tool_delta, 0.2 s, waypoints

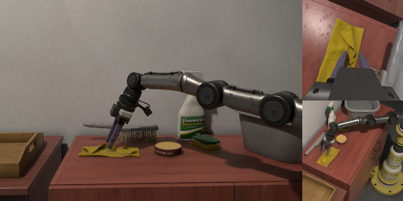R -141 364 1147, -41 91 7, -22 -17 96, 33. Camera 1213, 0 18 98, 100 -1 0

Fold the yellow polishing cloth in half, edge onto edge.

R507499501495495483502
